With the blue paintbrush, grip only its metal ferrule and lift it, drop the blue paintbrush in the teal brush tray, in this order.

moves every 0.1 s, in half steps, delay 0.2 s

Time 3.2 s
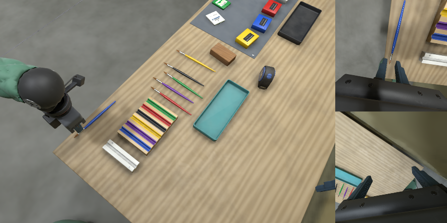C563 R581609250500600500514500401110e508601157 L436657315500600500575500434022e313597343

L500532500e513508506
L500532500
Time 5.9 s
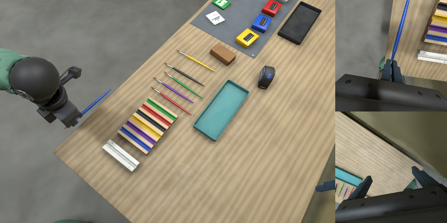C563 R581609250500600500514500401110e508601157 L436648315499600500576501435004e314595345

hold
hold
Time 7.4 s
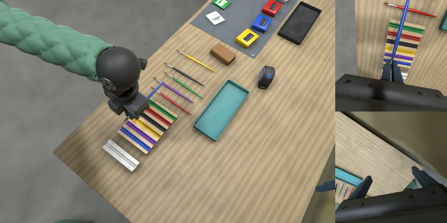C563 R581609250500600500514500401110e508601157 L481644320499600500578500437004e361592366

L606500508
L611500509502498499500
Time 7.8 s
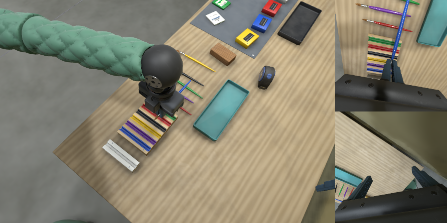C563 R581609250500600500514500401110e508601157 L503645322499600500578500438004e381603361

L608512508
L606518508501498497500
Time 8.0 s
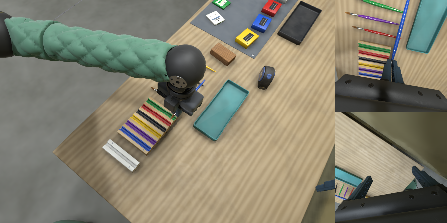C563 R581609250500600500514500401110e508601157 L514646323499600500579501438004e391607357

L598530509
L587542509501498497500
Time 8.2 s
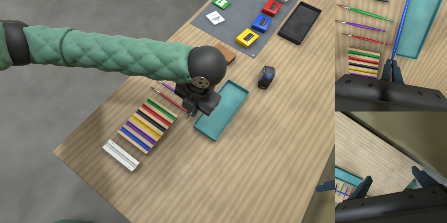C563 R581609250500600500514500401110e508601157 L526647324500600500579500439004e402610354

L562552506
L532560500
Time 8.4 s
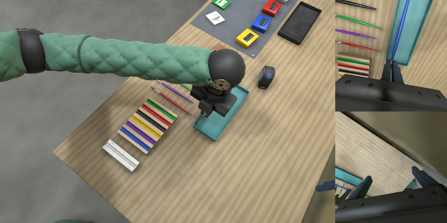C563 R581609250500600500514500401110e508601157 L536651325500600500579500439004e411613349

L508552499
L497540499
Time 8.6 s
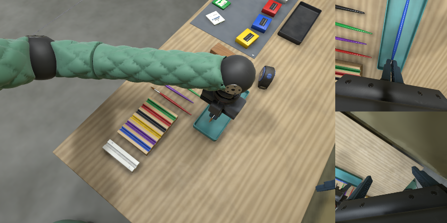C563 R581609250500600500514500401110e508601157 L543657325500600500580500440004e417615346

L497524499500500500500
L499516498
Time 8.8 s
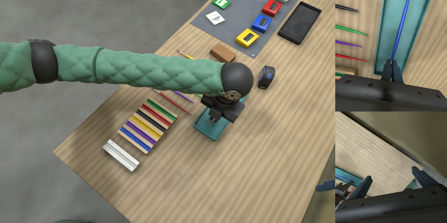C563 R581609250500600500514500401110e508601157 L543662325501600500580500440004e417616344

L499508498
L497502499
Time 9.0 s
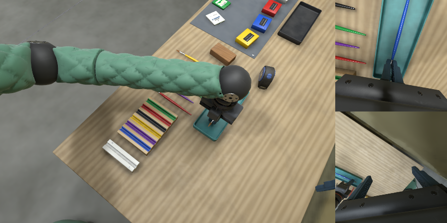C563 R581609250500600500514500401110e508601157 L543665325500600500580500439004e417617343

hold
R497496497
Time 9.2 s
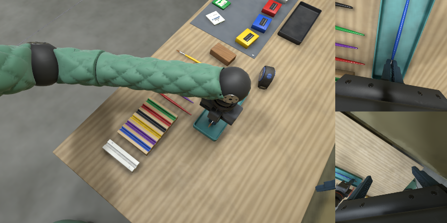C563 R581609250500600500514500401110e508601157 L543666325500600500580500439004e417618343

hold
hold
L499496498500500500521
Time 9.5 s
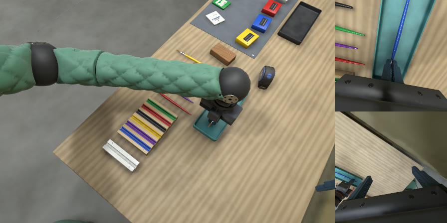C563 R581609250500600500514500401110e508601157 L543666326500600500580500440004e417618343

hold
hold
hold
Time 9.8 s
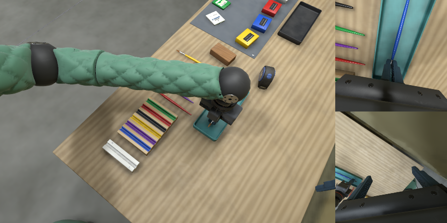C563 R581609250500600500514500401110e508601157 L543666326500600500580500440004e417618343

hold
hold
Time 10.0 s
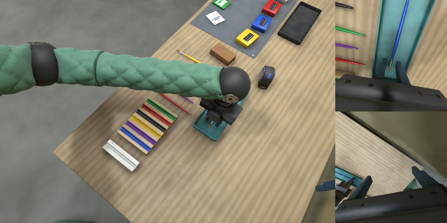C563 R581609250500600500514500401110e508601157 L543666326500600500580500440025e417618343

L497492497
L497476497
L499456498
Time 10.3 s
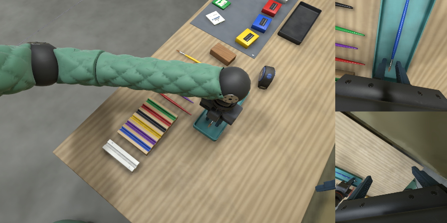C563 R581609250500600500514500401110e508601157 L543666326500600500580500440025e417618343

L499434498
L499422496500500500540
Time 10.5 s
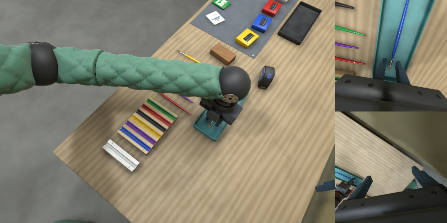C563 R581609250500600500514500401110e508601157 L543665326500600500580500440025e417617343

L497414499500500500540
L497418499500500500540
